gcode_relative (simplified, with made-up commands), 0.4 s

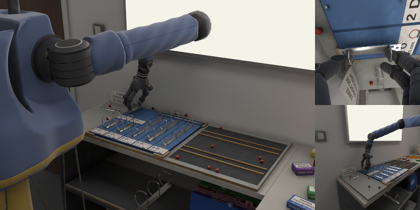R 797 83 848, 0 31 -95, -99 15 5, 62, tips 0 -43 175, 15 44 176, -15 39 175. Base. Camera -735 -1113 1599, 77 52 -36, 56 -83 -1

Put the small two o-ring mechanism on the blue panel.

G91 G1 X1.7 Y-0.5 Z-7.3 A-0.2 B-0.9 C-0.8 S47.5
